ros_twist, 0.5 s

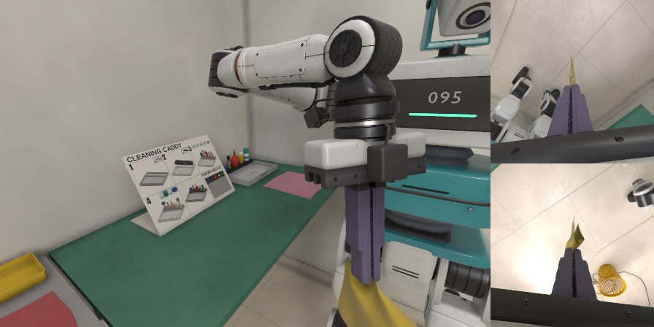R 459 -57 254, 11 14 -98, -77 64 0, 2. L 581 90 255, -11 -13 -98, 76 -64 0, 2. Base. Camera 736 -30 480, -76 -57 -32, -59 81 -5

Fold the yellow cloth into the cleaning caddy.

right_twist: {linear: {x: 0.001, y: -0.001, z: 0.000}, angular: {x: 0.00, y: 0.00, z: 0.00}}
right_gripper: {position: 0.002}
left_twist: {linear: {x: 0.001, y: -0.002, z: 0.000}, angular: {x: 0.00, y: 0.00, z: 0.00}}
left_gripper: {position: 0.004}
cmd_vel: {linear: {x: 0.042, y: 0.004}, angular: {z: 0.349}}
